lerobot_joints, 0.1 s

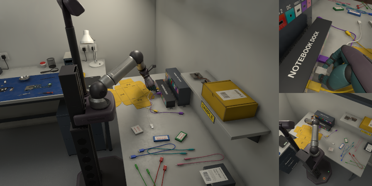R joints -31 68 36 71 108 -89 5, 521 325 889, 45 -1 -89, -4 -100 -1, 5, tips 16 33 124, 15 61 125, 6 45 63, -10 43 56, -22 42 51. Torso joints 726. Base. Camera 151 -1165 1819, 13 84 -53, 98 -17 -4
{"j1.pos": -30.6, "j2.pos": 67.9, "j3.pos": 36.0, "j4.pos": 70.6, "j5.pos": 108.3, "j6.pos": -88.7, "j7.pos": 5.1, "grip.pos": 5, "thumb_x.pos": 15.6, "thumb_y.pos": 33.0, "thumb_z.pos": 123.8, "index_x.pos": 15.4, "index_y.pos": 61.1, "index_z.pos": 125.1, "middle_x.pos": 6.3, "middle_y.pos": 45.3, "middle_z.pos": 62.7, "ring_x.pos": -10.4, "ring_y.pos": 43.3, "ring_z.pos": 55.7, "little_x.pos": -22.3, "little_y.pos": 41.6, "little_z.pos": 50.6, "t1.pos": 725.5, "forward.pos": 0.0, "left.pos": 0.0, "turn_left.pos": 0.0}

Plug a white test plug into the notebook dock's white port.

{"j1.pos": -29.5, "j2.pos": 68.6, "j3.pos": 37.1, "j4.pos": 67.7, "j5.pos": 110.0, "j6.pos": -89.6, "j7.pos": 0.0, "grip.pos": 0, "thumb_x.pos": 23.0, "thumb_y.pos": 64.1, "thumb_z.pos": 109.7, "index_x.pos": 22.3, "index_y.pos": 29.5, "index_z.pos": 109.8, "middle_x.pos": 6.2, "middle_y.pos": 44.9, "middle_z.pos": 62.8, "ring_x.pos": -10.5, "ring_y.pos": 43.6, "ring_z.pos": 55.4, "little_x.pos": -21.9, "little_y.pos": 41.6, "little_z.pos": 50.7, "t1.pos": 725.4, "forward.pos": 0.1, "left.pos": 0.0, "turn_left.pos": 0.0}
